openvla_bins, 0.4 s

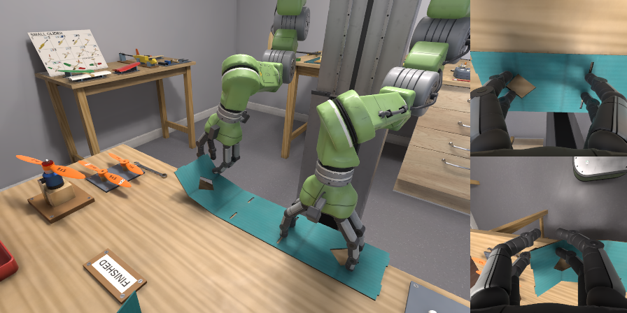R -56 16 736, -27 74 62, 76 56 -34, 22, tips 18 -19 147, 18 19 147, -18 19 147, -18 -22 147. L 165 167 534, -1 88 48, -80 -29 52, 116, tips 18 66 146, 18 -66 147, -18 -66 146, -18 66 146. Base. Camera 418, 1 -88 -48

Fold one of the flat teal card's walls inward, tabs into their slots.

138 130 121 163 107 169 45 128 128 128 128 128 128 128 128 128 128 130 128 128 128 128 128 128 128 232 128 128 128 128 129 128 128 128 128 128 127 128 128 128 128
